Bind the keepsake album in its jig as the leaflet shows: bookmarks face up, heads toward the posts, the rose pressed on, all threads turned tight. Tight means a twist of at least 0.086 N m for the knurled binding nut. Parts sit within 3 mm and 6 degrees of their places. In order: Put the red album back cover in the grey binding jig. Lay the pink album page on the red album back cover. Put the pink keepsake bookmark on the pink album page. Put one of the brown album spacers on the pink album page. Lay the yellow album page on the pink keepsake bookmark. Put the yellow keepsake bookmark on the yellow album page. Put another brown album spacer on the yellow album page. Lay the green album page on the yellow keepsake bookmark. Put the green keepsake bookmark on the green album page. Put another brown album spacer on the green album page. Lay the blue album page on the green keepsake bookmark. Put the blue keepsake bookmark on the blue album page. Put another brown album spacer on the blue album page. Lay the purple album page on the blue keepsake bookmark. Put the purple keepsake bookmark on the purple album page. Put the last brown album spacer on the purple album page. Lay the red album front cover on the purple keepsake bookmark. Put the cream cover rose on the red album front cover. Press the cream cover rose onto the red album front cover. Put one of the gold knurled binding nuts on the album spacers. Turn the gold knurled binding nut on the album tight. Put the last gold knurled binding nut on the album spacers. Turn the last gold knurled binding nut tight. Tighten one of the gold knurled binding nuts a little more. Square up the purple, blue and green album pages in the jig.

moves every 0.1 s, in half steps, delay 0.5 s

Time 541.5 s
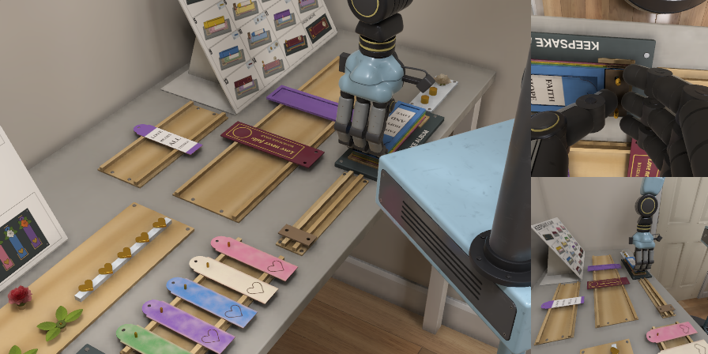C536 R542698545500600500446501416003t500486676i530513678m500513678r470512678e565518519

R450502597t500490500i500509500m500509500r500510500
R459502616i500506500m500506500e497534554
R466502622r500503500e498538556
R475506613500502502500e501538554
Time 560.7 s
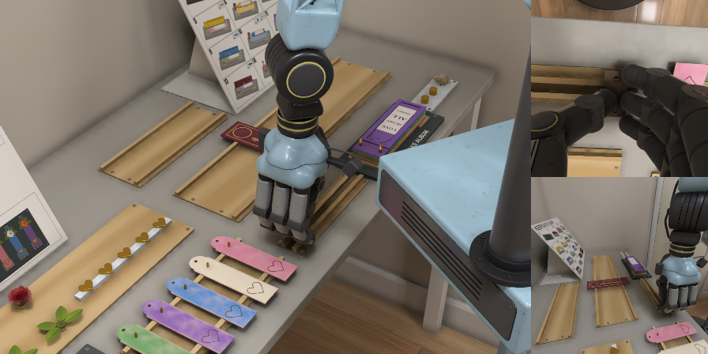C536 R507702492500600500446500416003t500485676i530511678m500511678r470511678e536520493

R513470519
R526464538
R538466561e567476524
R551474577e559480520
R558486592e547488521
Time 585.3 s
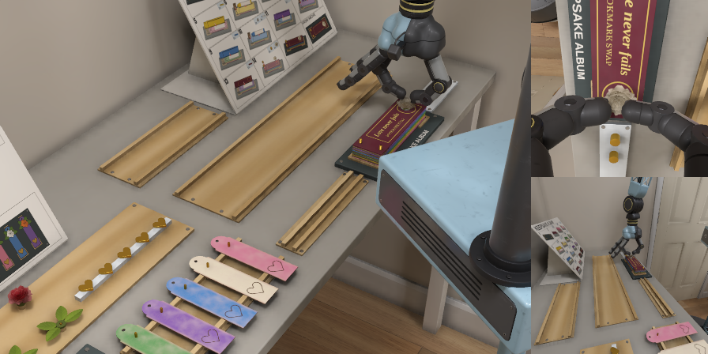C536 R562697578500600500416500554006t500481658i530620661m500510660r470624657e566523528

R500504500t500505500
R500504500t500502498i500504496m500495497
Rt500507495i500501499m500487492r500494505
Rt500511492i500497502m500480487r500493506
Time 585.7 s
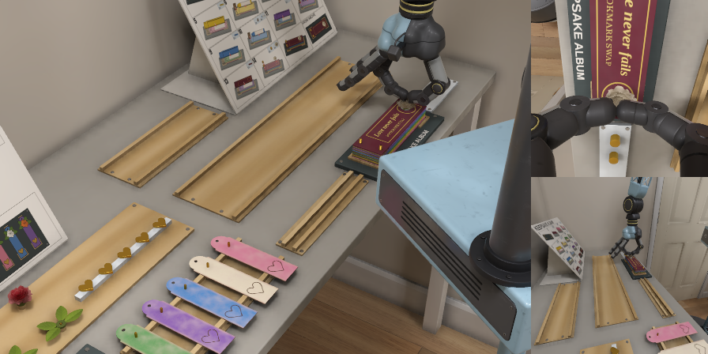C536 R562697578500600500416500554000t500485658i530620661m500507660r470624657e566523528

Rt500512492i500494504m500479486r500492506
Ri500494505m500480487r500492506
Ri500497502r500492506
Ri500499501r500492505
R500504500r500492505
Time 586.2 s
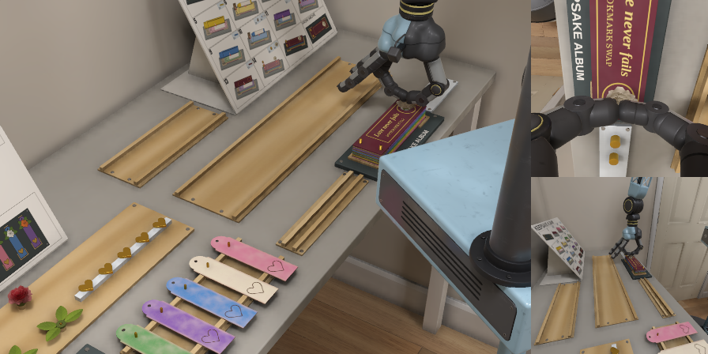C536 R562698578500600500416500554000t500488657i530619662m500506659r470622659e566524529

R500506500i500496502r500492505
R500508500i500498501r500492505
R500510500i500498501r500492505
R500512498i500496502m500481488r500493504
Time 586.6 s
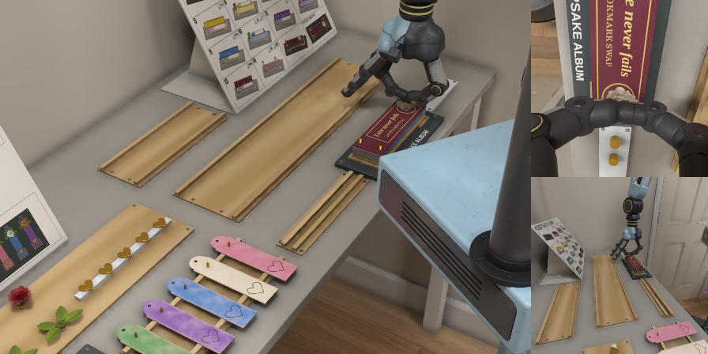C536 R562698578500600500416500554000t500489657i530610669m500505659r470612667e566524529

R500512498t500511494i500495503
R500512498498498500500i500495503
Ri500495502
Ri500497501r500499500
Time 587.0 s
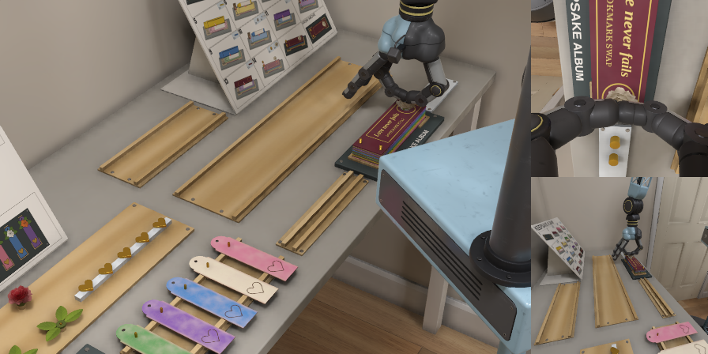C536 R562698578500600500416500554000t500489656i530607671m500505658r470603673e566524530

Ri500498501
Ri500496502r500499500
Rr500498501
R500512500i500497501
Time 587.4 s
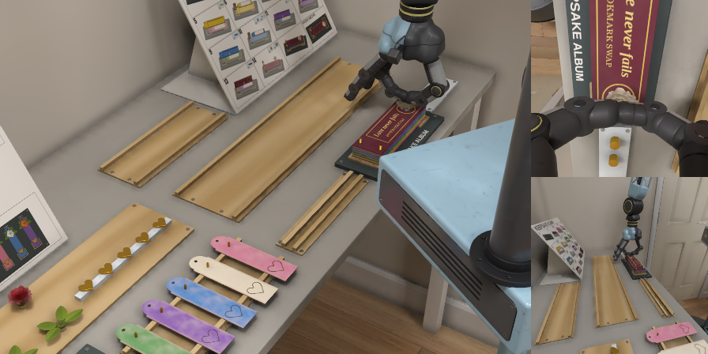C536 R562699578500600500416500554000t500489655i530603673m500505657r470598675e566524530

R500514500i500498500
Ri500498500r500499500
R500514498
R500516498
hold
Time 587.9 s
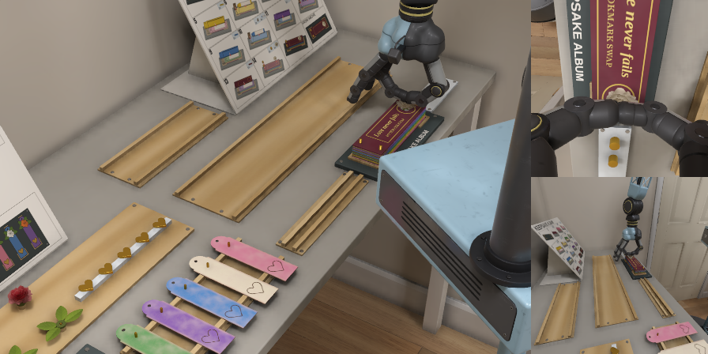C536 R562699578500600500415500553000t500489655i530596676m500505657r470595676e566524530

hold
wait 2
R500506498
R500498498
R500492500
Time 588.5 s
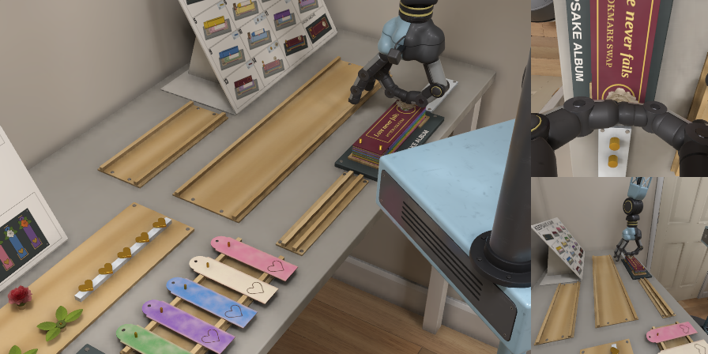C536 R562699578500600500415500553000t500489655i530594676m500505656r470594676e566525530

R500484500i500501500m500482489r500501500
R504476506t500506496i500509496m500489493r500508496
R509476515t500495501i500517491m500504499r500520489
R520488533502502502500t500488503i500521488m500515502r500520488e510500505
R531504548t500488503i500516490m500516502r500516490
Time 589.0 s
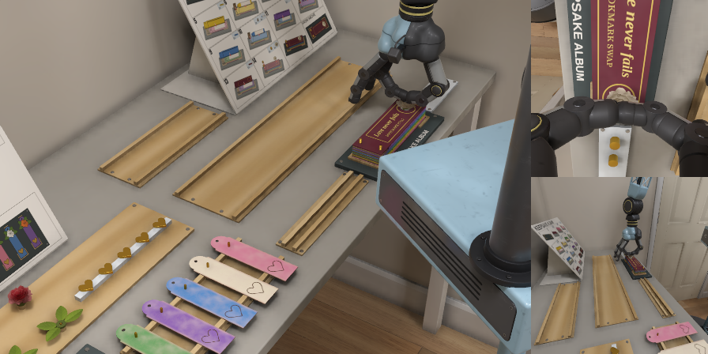C536 R562698578500600499415500553000t500489656i530594676m500505658r470594676e566524529

R538518559502500502500t500491501i500515489r500515489
R540528563502500502500i500510492
R538534559m500502500
R533536548502500502500i500503497
